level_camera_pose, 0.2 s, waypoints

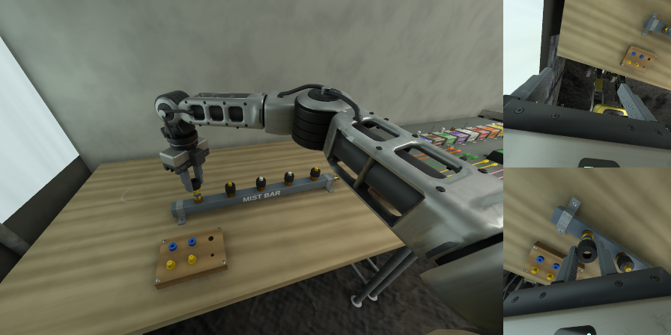R -162 306 367, 0 100 0, 47 0 88, 30. L -398 42 128, 0 100 0, 94 0 35, 110. Base. Head -20 34. Camera 416, 0 57 82, 100 0 0
R459577342500600500547500588030 L400511282500600500594500535110 B500500500 E500500

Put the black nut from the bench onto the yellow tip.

R459579342500600500547500588021
